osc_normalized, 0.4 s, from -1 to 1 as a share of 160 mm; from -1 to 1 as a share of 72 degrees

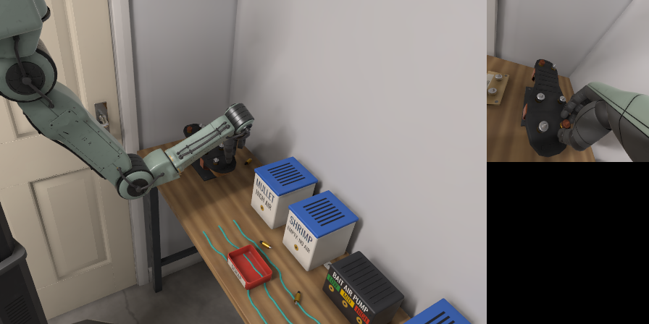R 657 -109 121, -1 1 -100, 83 55 0, 22, tips 20 36 148, 31 77 150, 8 76 150, -13 48 75. Base. Camera -297 -788 1014, 66 43 -62, 60 -79 9

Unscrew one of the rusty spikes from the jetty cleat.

[0.002, 0.003, 0.005, -0.002, -0.002, -0.448, 0.62, 0.000, 0.000, 0.000, 0.000, 0.000, 0.000, 0.000, 0.000, 0.000, 0.001, 0.003, 0.013, 0.000, 0.000, 0.000]
